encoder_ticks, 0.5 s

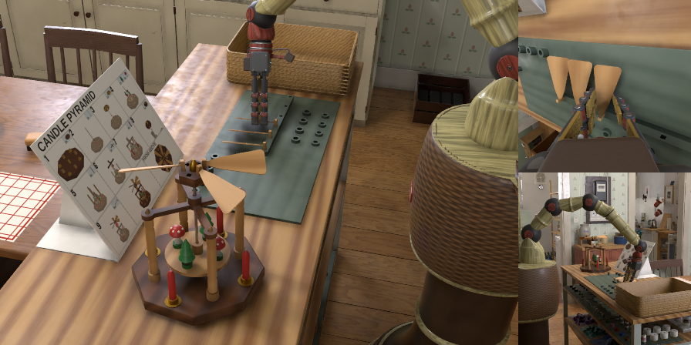R joints 26 42 31 64 22 61 -47, 632 -188 41, -10 40 -91, 12 -90 -41, 32. Torso joints 310. Base. Camera 308 1301 907, 17 -80 -57, -97 -22 2
2339,2521,2396,2776,2293,2746,1514,32,310,0,0,2048

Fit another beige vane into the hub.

2340,2525,2395,2771,2291,2750,1511,0,310,0,0,2048
